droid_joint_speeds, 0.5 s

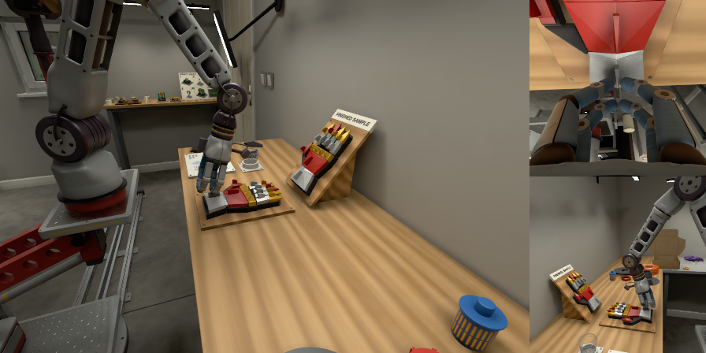R joints 22 20 126 -11 52 78, 596 -164 81, -34 -3 -94, -2 -100 3, 7, tips 18 -11 144, 18 12 145, -18 9 145, -18 -8 145. Torso joints 393. Base. Camera 519 -801 409, 33 84 -43, 93 -36 0

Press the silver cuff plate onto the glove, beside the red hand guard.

[0.17, -0.62, 0.13, 0.20, 0.08, -0.34, 0.64, 0.000, -0.033, 0.003, 0.000, 0.029, 0.003, 0.000, 0.033, 0.003, 0.000, -0.033, 0.003, 0.000, 0.000, 0.000, 0.000]
